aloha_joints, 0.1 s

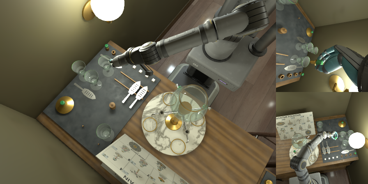R joints -23 30 -59 102 -20 30 15, 443 -305 292, -36 -43 -83, 79 -61 -3, 14, tips 13 26 104, 21 52 105, 5 51 105. Torso joints 586. Base. Camera 728 11 1044, -27 -21 -94, -60 80 0
[-0.396, 0.518, -1.025, 1.785, -0.343, 0.517, 0.268, 0.17, 0.013, 0.026, 0.104, 0.021, 0.052, 0.105, 0.005, 0.051, 0.105, 0.586, 0.000, 0.000, 0.000]

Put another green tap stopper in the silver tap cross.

[-0.498, 0.568, -1.001, 1.620, -0.337, 0.777, 0.398, 0.00, 0.013, 0.037, 0.101, 0.019, 0.046, 0.103, 0.005, 0.045, 0.103, 0.586, 0.000, 0.000, 0.000]
